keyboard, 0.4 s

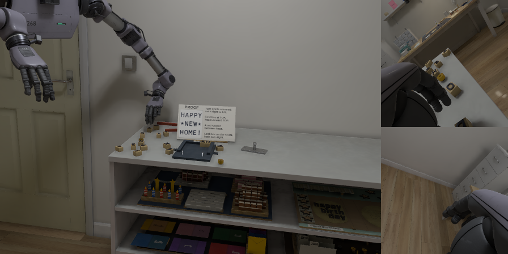R -432 213 1096, 0 100 0, 77 0 -64, 96, tips 15 -12 123, 26 105 124, 5 106 125, -16 106 122, -40 102 103. L -190 503 1943, -4 98 -21, 18 22 96, 39, tips 15 -20 124, 23 -74 125, 5 -74 125, -11 -40 66, -27 -37 59. Base. Camera 558, 1 26 97, 100 -4 0

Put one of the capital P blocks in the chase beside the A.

L> a3 f3 w3
